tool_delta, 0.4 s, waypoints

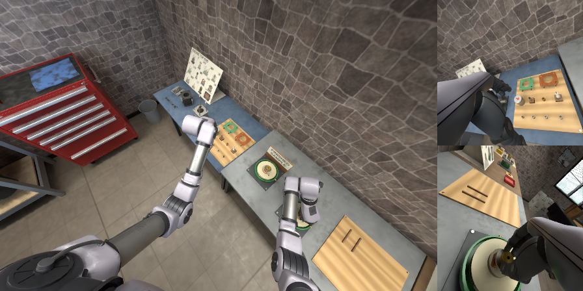R 435 819 52, 0 100 0, 33 0 -94, 19, tips 15 30 124, 22 64 125, 5 64 124, -12 43 56, -28 40 51. L -48 654 430, 0 100 0, -36 0 -93, 96, tips 15 12 123, 26 -105 124, 5 -106 125, -16 -106 122, -40 -102 103. Base. Camera 897, 0 88 48, 100 0 0

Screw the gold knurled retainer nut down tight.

R501500500500500445503t499499500i500502500m500501500r500500500l500500500 L500500500 B500500500
